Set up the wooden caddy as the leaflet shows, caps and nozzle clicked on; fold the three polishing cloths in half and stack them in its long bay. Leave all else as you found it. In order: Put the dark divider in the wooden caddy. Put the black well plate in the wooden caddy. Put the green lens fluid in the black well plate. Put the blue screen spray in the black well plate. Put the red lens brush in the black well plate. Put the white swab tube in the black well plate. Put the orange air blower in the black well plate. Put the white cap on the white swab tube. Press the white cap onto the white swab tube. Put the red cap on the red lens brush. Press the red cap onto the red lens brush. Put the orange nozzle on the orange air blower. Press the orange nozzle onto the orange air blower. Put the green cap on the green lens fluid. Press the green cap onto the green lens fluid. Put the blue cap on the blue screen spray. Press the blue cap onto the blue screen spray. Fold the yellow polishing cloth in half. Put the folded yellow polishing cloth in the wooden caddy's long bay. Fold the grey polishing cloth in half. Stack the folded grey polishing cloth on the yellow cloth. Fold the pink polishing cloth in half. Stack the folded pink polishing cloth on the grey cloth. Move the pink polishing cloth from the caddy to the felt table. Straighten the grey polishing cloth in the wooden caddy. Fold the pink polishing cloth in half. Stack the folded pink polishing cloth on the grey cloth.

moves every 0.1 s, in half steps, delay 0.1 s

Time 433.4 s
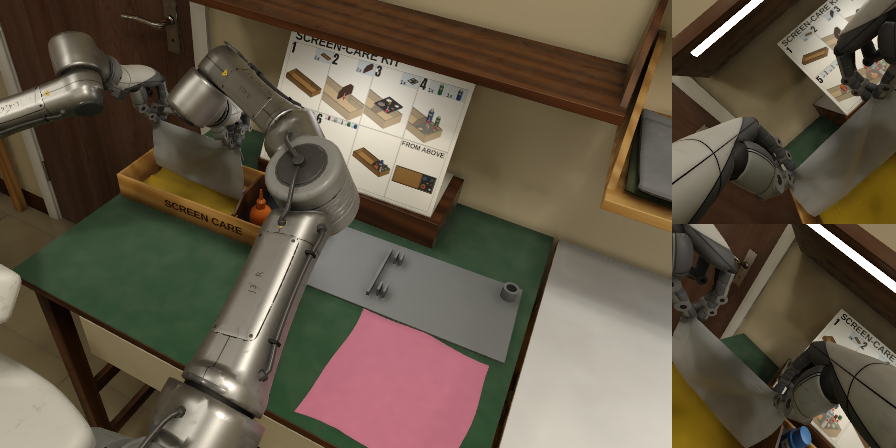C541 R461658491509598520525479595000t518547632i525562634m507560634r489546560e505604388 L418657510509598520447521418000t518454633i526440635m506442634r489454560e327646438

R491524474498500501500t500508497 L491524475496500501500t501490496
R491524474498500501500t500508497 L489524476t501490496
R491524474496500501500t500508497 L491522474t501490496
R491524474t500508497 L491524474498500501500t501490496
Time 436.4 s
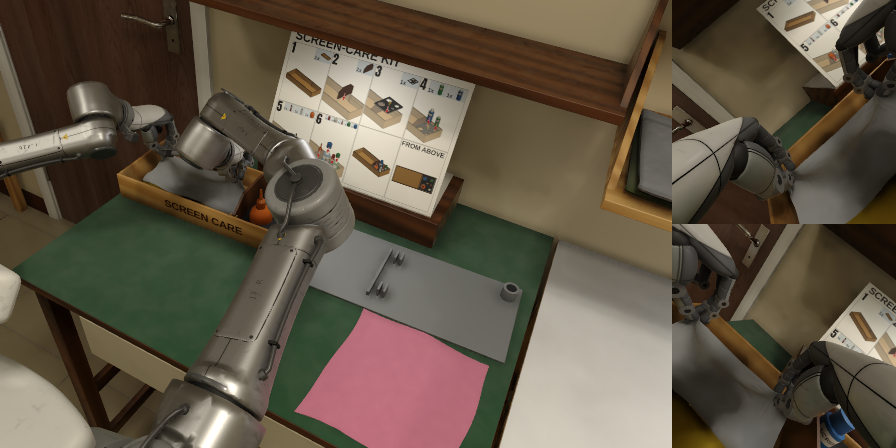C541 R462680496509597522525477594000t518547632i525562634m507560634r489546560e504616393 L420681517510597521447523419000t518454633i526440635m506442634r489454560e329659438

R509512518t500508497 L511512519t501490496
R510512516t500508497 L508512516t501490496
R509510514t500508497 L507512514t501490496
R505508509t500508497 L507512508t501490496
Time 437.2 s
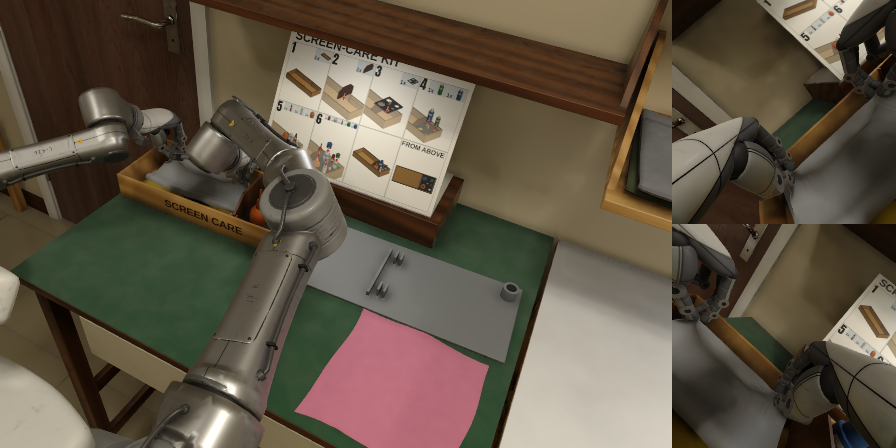C541 R464686500510597522525476594000t518547632i525562634m507560634r489546560e502621395 L422686521510597522447524419000t518454633i526440636m506443634r489454560e332662438

R496510489t500508497 L497514491t501489496m500504499
R498506488t500508497 L496510489t501489495i498507497
R498504488t500508497 L496508489t501489495i498508497m500505498
R495502487t500508497 L495502487t501488496
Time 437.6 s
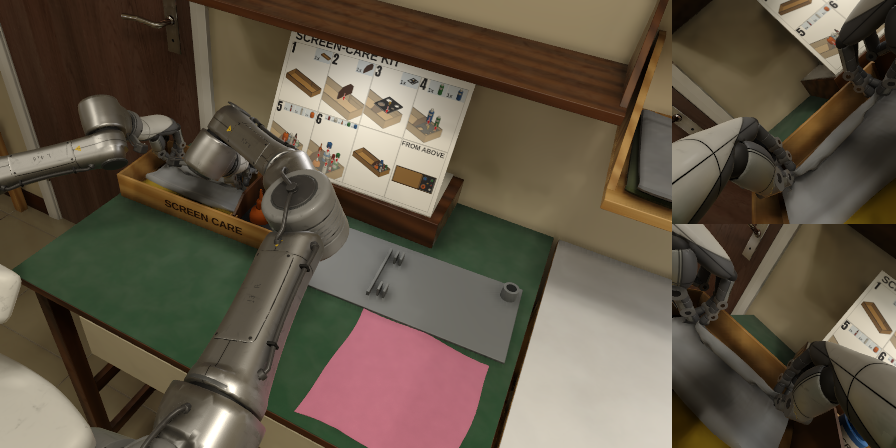C541 R464688498510597522525476594000t518547632i525562634m507560634r489546560e503621394 L421689519510597522447524419000t518454633i526441635m506443634r489454560e331664438

R495502487t500508497 L498502488t501488496
R498502488t500508497 L499500490t501488496
R499502492t500508497 L499500492t501488496
Rt500508497 Lt501488496
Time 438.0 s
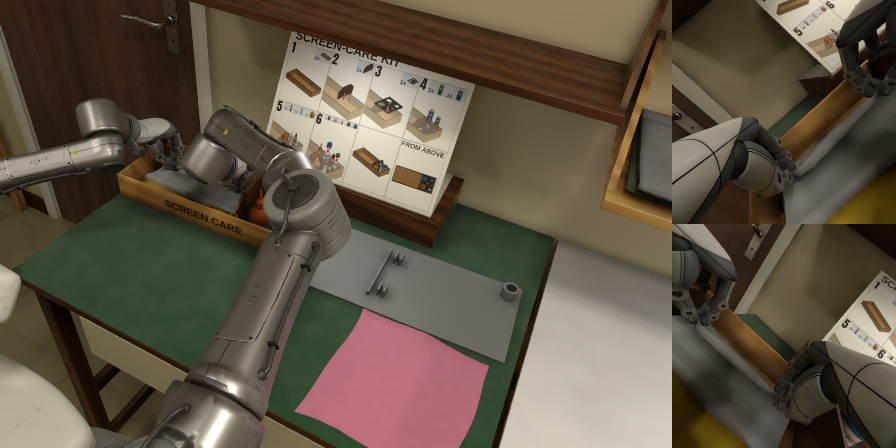C541 R463689496510597522525476594000t518547632i525562634m507560634r489546560e503621394 L420690518510597522447524419000t518454634i526441635m506443634r489454560e329664437

Rt500508497 Lt501488495
Rt500508497 L501498497t501488495
Rt500508497 Lt501488495m500506497
Rt500508497 Lt501488495
R501494496t500508497 L501494497t501488495
R501490496t500508497 L501488496t501488496
R501482496t500508497 L501480496t501488496
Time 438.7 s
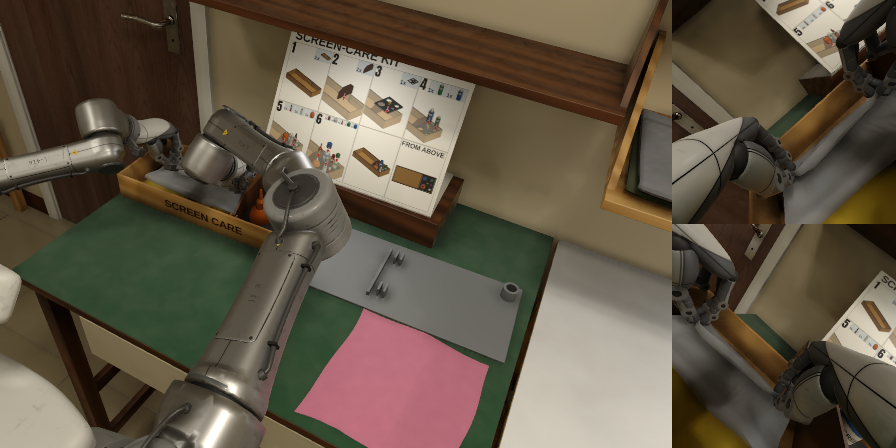C541 R463688496510597522525476594000t518547632i525562634m507560634r489546560e503620394 L420689517510597522447523419000t518454633i526441635m507443634r489454560e329664437

R501478496t500508497 L501476496t501488496e501484504
R501474496t500508497 L501472496t501488495
R500472494t500508497 L500468494t501488495
R499472490t500508497 L497470491t501488495
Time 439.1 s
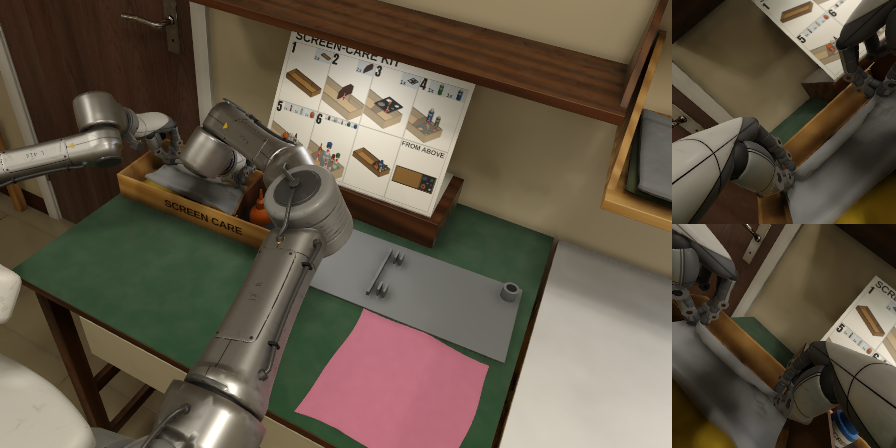C541 R463684496509597522525476594000t518547632i525562634m507560634r489546560e504618393 L420685517510597522447524419000t518454634i526441636m507443634r489454560e329661437

R497474486t500508497 L495470487t501488495
R496474482498500501500t500508497 L496472482498500501500t501488496
R493476481496500501500t500508497 L495472479t501488496
R492476477t500508497 L491474475497500503500t501488496
